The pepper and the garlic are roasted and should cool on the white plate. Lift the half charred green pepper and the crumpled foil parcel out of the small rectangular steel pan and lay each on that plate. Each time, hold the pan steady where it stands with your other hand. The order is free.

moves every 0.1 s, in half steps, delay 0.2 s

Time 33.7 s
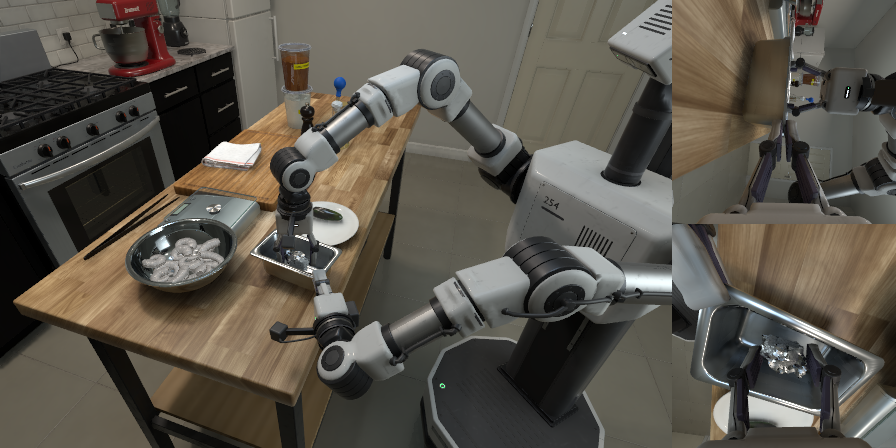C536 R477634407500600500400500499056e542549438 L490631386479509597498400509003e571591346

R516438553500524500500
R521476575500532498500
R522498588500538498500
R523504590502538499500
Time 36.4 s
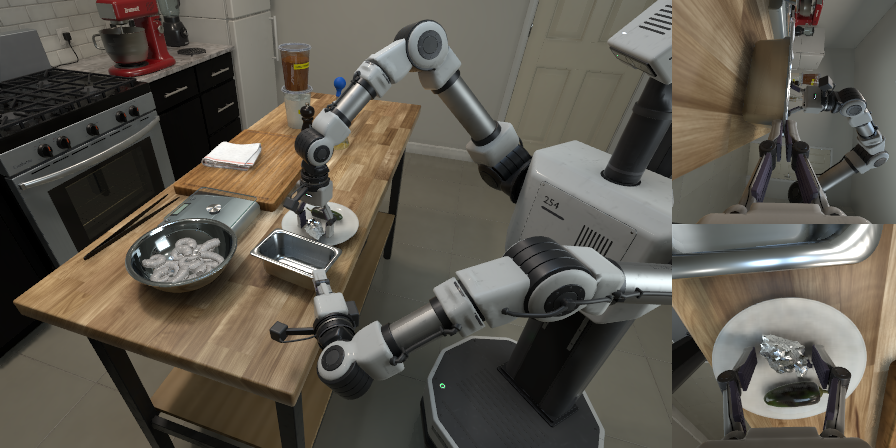C536 R485641442500600500413500549069e544541471 L490631386479509597498400509003e571591346

R507444481483542502500
R508464477481554503468
R507478473479560503500
R507482471477562503500
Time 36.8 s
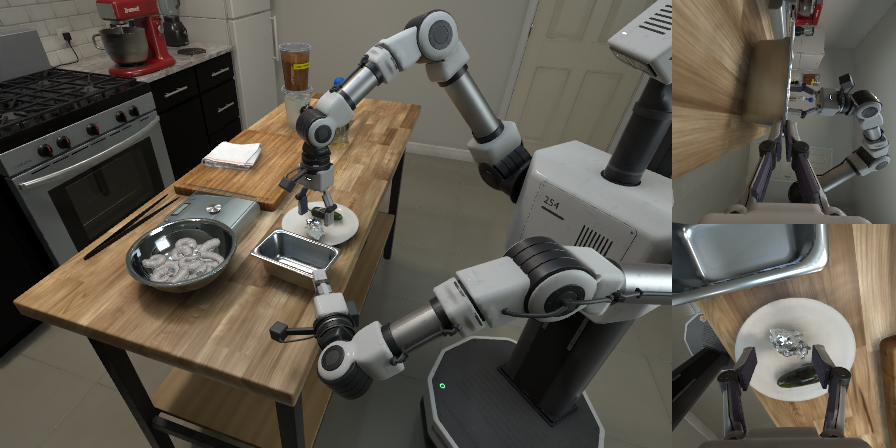C536 R486630440498600493423503564069e549536474 L490631386479509597498400509003e571591346

R509482473477560503500
R509484473477560503500 L504500499496500499526
R509482473477560503500
R509484473477560503500
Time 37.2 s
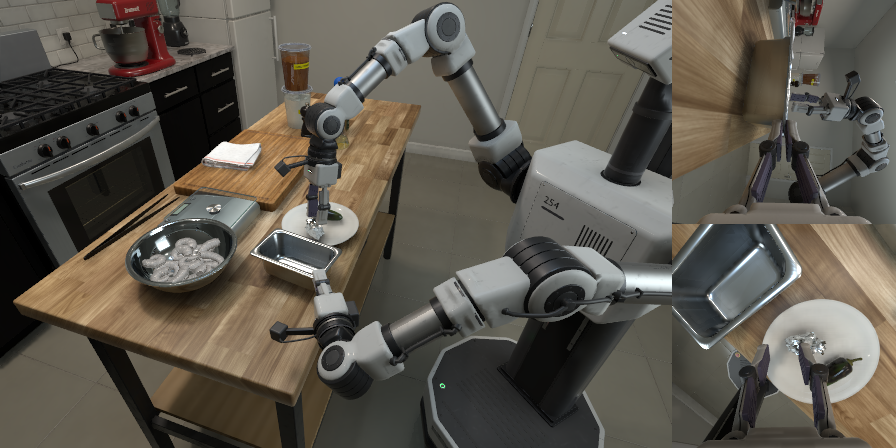C536 R487626434491598481456513589037e553533477 L490631386479509597498400509003e571591346

R509482473477560503500
R509482473477560503500 L504496499
R509484473477560503500 L505496487
R507490471476560504500 L509494473
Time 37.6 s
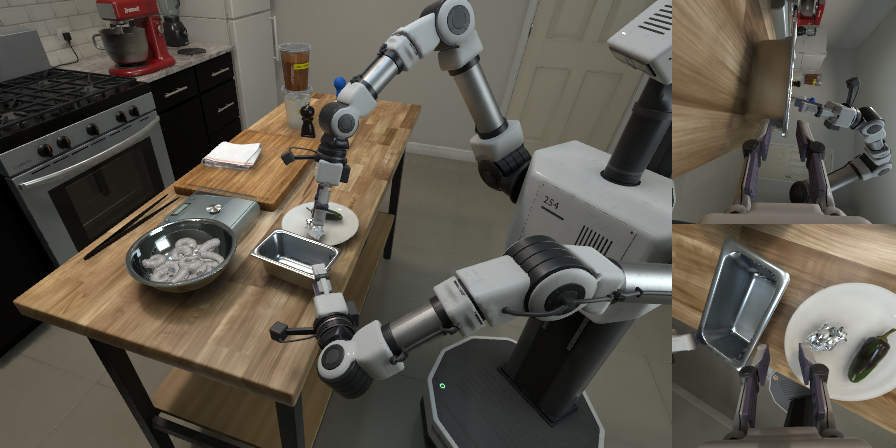C536 R488623429478594472495527596037e558530478 L490632386479510597498401510032e571590346

R501508461479552503500 L515490448
R495530452483544502500 L521484425
R486548455489526502500 L522472411
R481556467 L522462411
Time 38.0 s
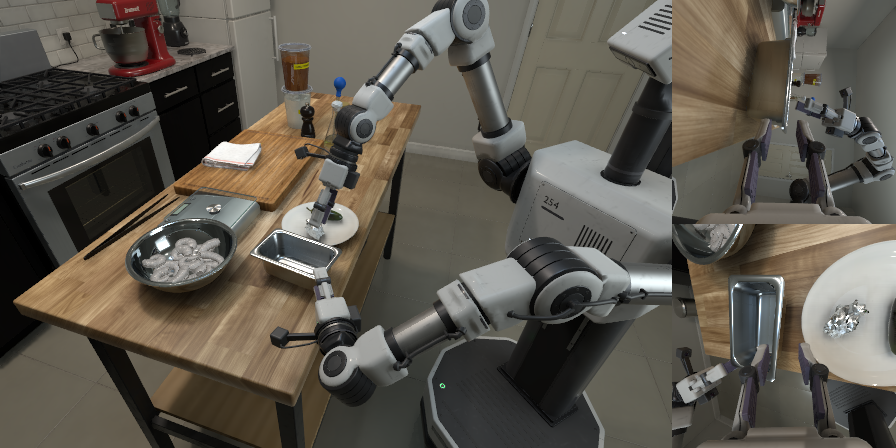C536 R489622423464588470532542585037e563527472 L491631381479511597498401510032e572589343

R482546481 L522456419
R488532491 L522456427
R497514497 L518464443
R500504498500500500463 L513476462
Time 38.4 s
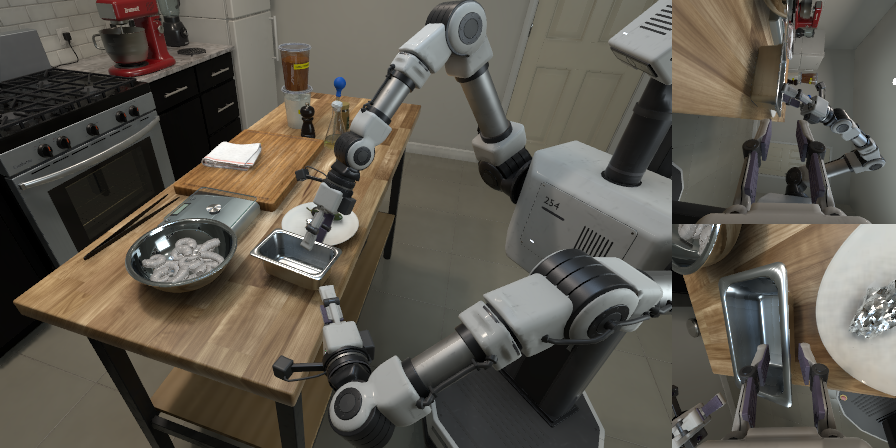C536 R485632415460587470542546578037e557531461 L494625363479510597498401510032e575585333

L506488483
hold
hold
L504498501
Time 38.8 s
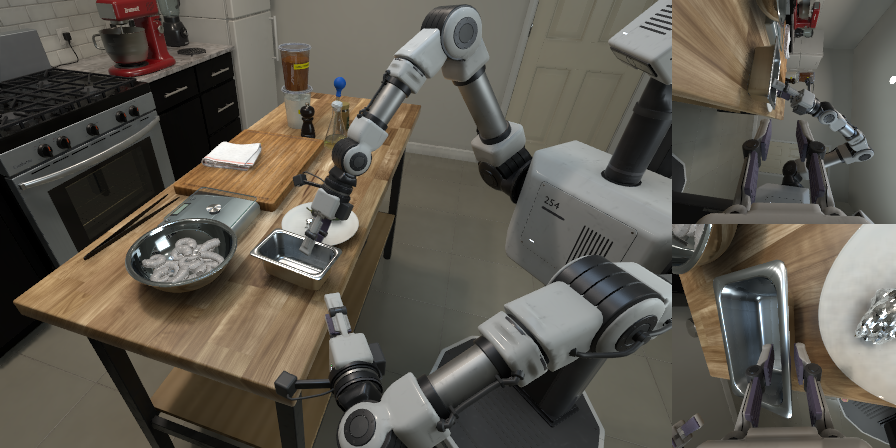C536 R484634414460587470542546578015e555532459 L497619355479511597498401510032e577584328

R504498501
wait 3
R502482500
R502464500
R502436500
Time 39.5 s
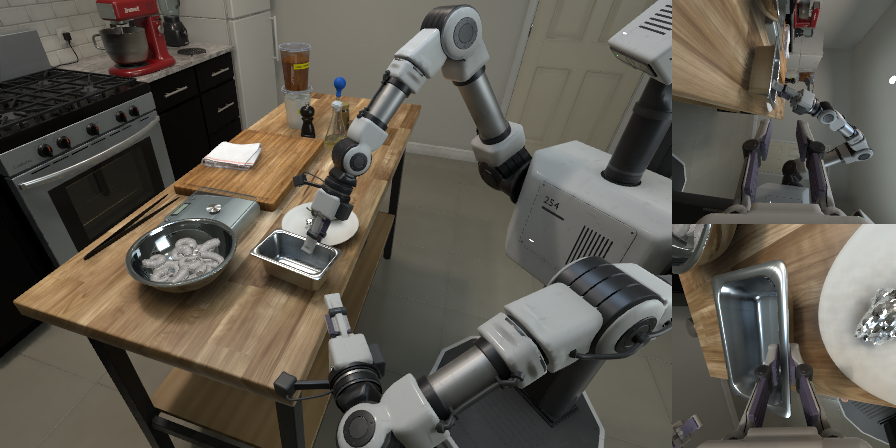C536 R484634414460587470542546578011e555532459 L496619354479511597498401510032e577584328

R502418507
R495418530500498502500
R486436558500496502500
R475464586500496500500
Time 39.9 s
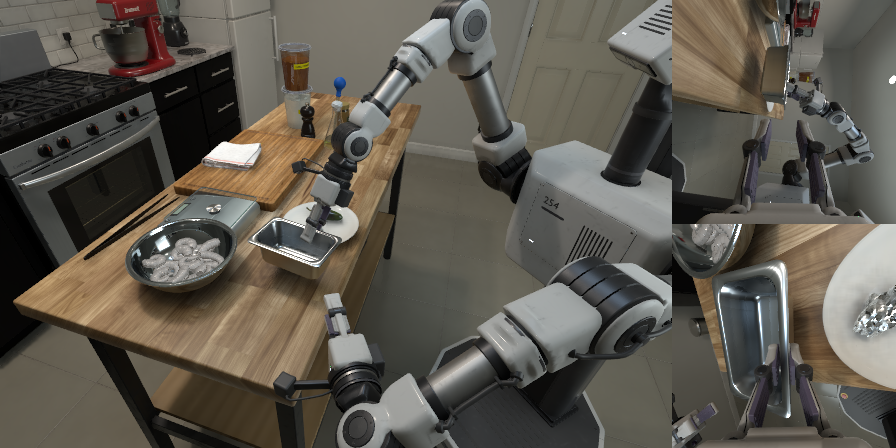C536 R484624415461587470542546579011e561528462 L496619354479511597498401510032e577584328

R469488602500496500500
R466500607500496500500
R464502606502496500500
R458500605503496503500
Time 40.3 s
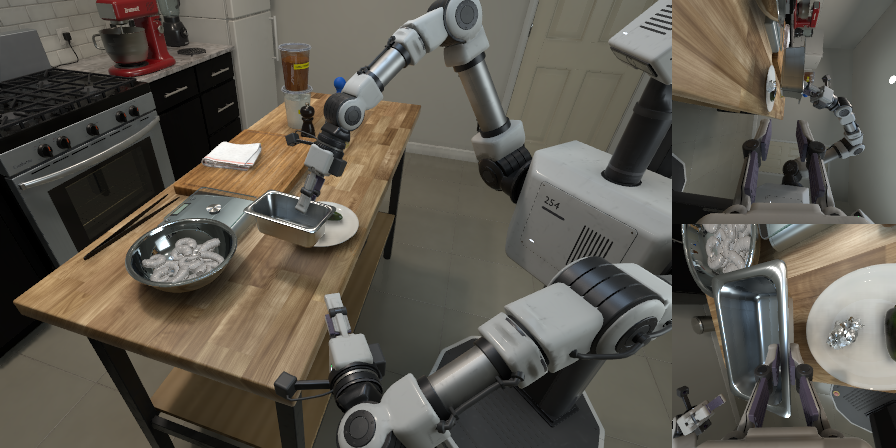C536 R480615430462587468539546580011e560530483 L496619355479511597498401510032e577584328

R453500600503496503500
R446500596502498500500
R438500592502498500500
R431500590502498500500
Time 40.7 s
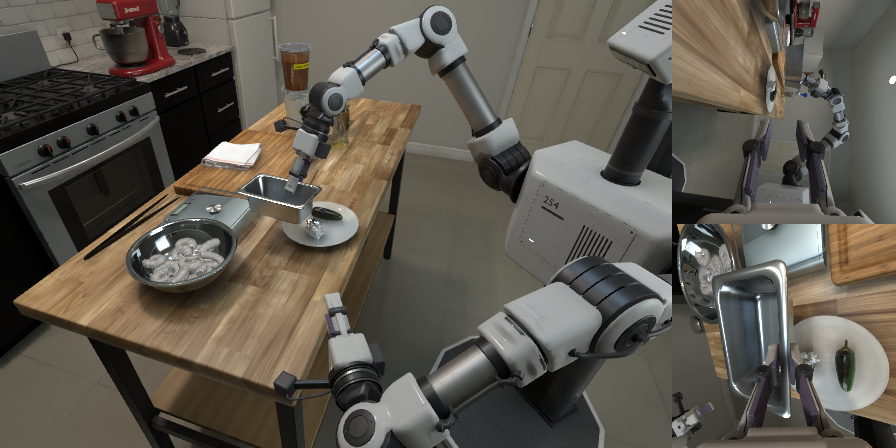C536 R471616451463587467536547581011e556540506 L496619355479511597498401510032e577584327

R427500587501498502500
R428498585501498502500
R428498583501498502500
R426498583501498502500
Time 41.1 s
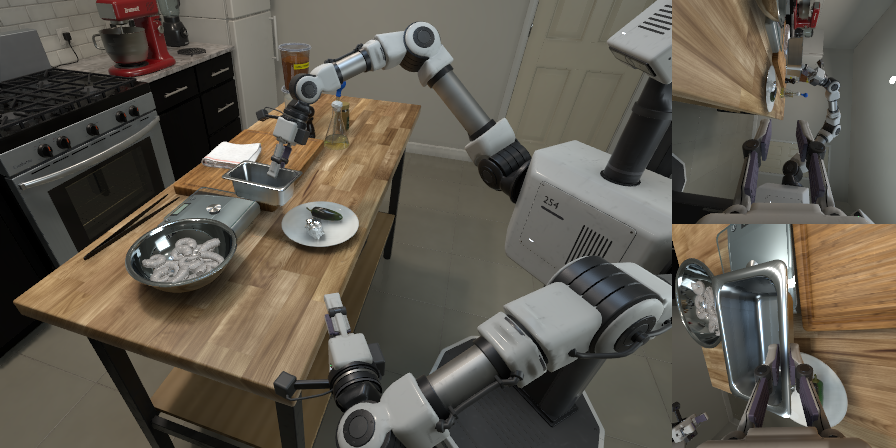C536 R457616470464587466534546582011e550550513 L496620355479511597498401510032e577584327

R426500585501498502500
R426502583501498502500
R429504579
R446526559501498502500
